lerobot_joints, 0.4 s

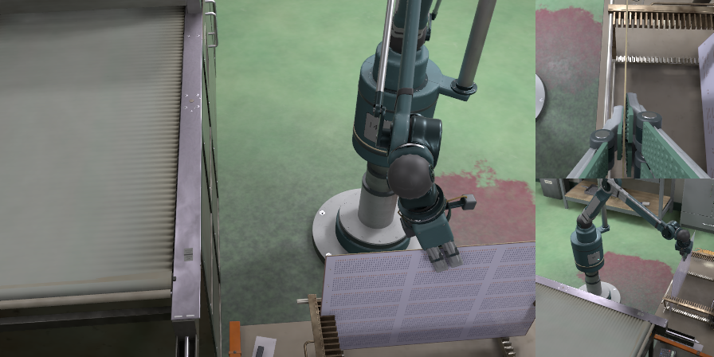R joints -19 38 109 24 97 76, 883 418 1128, -25 34 -91, 82 57 -1, 1. Torso joints 168. Camera 1762 486 2192, -60 -36 -71, -50 86 -1
{"j1.pos": -18.8, "j2.pos": 37.8, "j3.pos": 109.3, "j4.pos": 23.7, "j5.pos": 97.2, "j6.pos": 75.5, "grip.pos": 0, "t1.pos": 168.2}

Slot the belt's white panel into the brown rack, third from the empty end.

{"j1.pos": -18.8, "j2.pos": 37.8, "j3.pos": 109.3, "j4.pos": 23.7, "j5.pos": 97.2, "j6.pos": 75.5, "grip.pos": 21, "t1.pos": 168.2}
